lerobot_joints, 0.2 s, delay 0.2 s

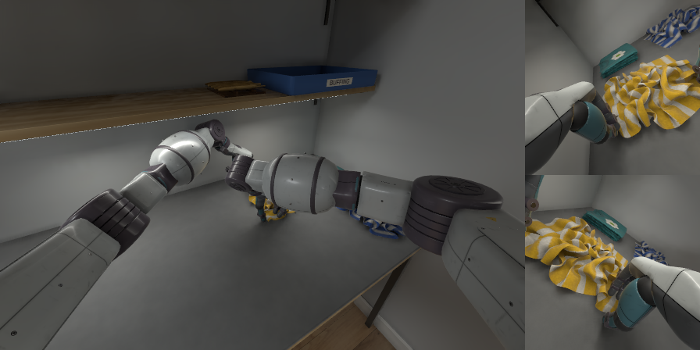R joints 112 13 -93 82 50 -104 120, 824 35 821, 0 -1 -100, 62 -79 1, 38, tips 21 25 154, 30 83 155, 6 85 155. L joints 101 20 -47 45 72 -68 -35, 1017 174 859, 0 -1 -100, -69 73 0, 0, tips 18 -51 153, 30 -58 153, 3 -60 154. Torso joints 371. Base. Head 6 32. Camera 244 9 1344, 85 9 -52, 10 -99 0
{"right_j1.pos": 112.4, "right_j2.pos": 13.1, "right_j3.pos": -92.9, "right_j4.pos": 82.2, "right_j5.pos": 49.7, "right_j6.pos": -103.5, "right_j7.pos": 119.6, "right_grip.pos": 32, "right_thumb_x.pos": 20.6, "right_thumb_y.pos": 25.3, "right_thumb_z.pos": 153.9, "right_index_x.pos": 30.2, "right_index_y.pos": 83.0, "right_index_z.pos": 155.0, "right_middle_x.pos": 6.0, "right_middle_y.pos": 84.6, "right_middle_z.pos": 154.7, "left_j1.pos": 101.0, "left_j2.pos": 20.4, "left_j3.pos": -47.0, "left_j4.pos": 45.0, "left_j5.pos": 72.0, "left_j6.pos": -67.8, "left_j7.pos": -35.0, "left_grip.pos": 0, "left_thumb_x.pos": 18.5, "left_thumb_y.pos": -50.8, "left_thumb_z.pos": 153.0, "left_index_x.pos": 29.7, "left_index_y.pos": -57.9, "left_index_z.pos": 153.2, "left_middle_x.pos": 3.4, "left_middle_y.pos": -60.0, "left_middle_z.pos": 154.0, "t1.pos": 371.2, "forward.pos": 0.0, "left.pos": 0.0, "turn_left.pos": 0.0, "pan.pos": 5.7, "tilt.pos": 31.5}

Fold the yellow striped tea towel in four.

{"right_j1.pos": 112.2, "right_j2.pos": 13.3, "right_j3.pos": -93.3, "right_j4.pos": 81.7, "right_j5.pos": 49.2, "right_j6.pos": -103.1, "right_j7.pos": 119.2, "right_grip.pos": 16, "right_thumb_x.pos": 21.7, "right_thumb_y.pos": 35.8, "right_thumb_z.pos": 153.1, "right_index_x.pos": 30.2, "right_index_y.pos": 72.9, "right_index_z.pos": 155.0, "right_middle_x.pos": 6.1, "right_middle_y.pos": 76.5, "right_middle_z.pos": 154.7, "left_j1.pos": 101.1, "left_j2.pos": 20.2, "left_j3.pos": -47.0, "left_j4.pos": 44.6, "left_j5.pos": 72.0, "left_j6.pos": -67.8, "left_j7.pos": -35.2, "left_grip.pos": 0, "left_thumb_x.pos": 26.4, "left_thumb_y.pos": -88.5, "left_thumb_z.pos": 134.3, "left_index_x.pos": 27.7, "left_index_y.pos": -37.2, "left_index_z.pos": 142.2, "left_middle_x.pos": 7.4, "left_middle_y.pos": -47.8, "left_middle_z.pos": 147.3, "t1.pos": 371.1, "forward.pos": 0.0, "left.pos": -0.1, "turn_left.pos": 0.0, "pan.pos": 5.7, "tilt.pos": 31.6}
